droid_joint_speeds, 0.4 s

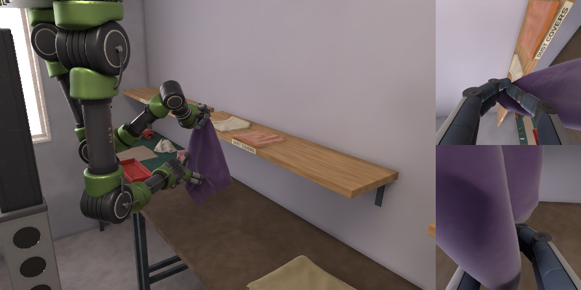R joints -35 -8 95 46 -29 59, 519 78 1014, 84 20 -50, 23 -97 0, 0, tips 0 -4 146, 12 5 147, -12 5 148. L joints -41 9 123 -37 -110 49, 548 67 1277, 87 45 -21, -17 -12 -98, 0, tips 0 5 143, 12 -4 145, -12 -8 145. Torso joints 818. Base. Camera -127 -1029 1607, 53 78 -33, 83 -56 0

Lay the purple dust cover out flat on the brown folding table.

[0.08, -0.01, 0.12, -0.18, -0.29, 0.02, 1.00, 0.000, 0.000, 0.000, 0.000, 0.000, 0.000, 0.000, 0.000, 0.000, 0.10, -0.03, 0.09, 0.19, -0.01, 0.06, 1.00, 0.000, 0.000, 0.000, 0.000, 0.000, 0.000, 0.000, 0.000, 0.000, 0.000, 0.000, 0.000, 0.000]
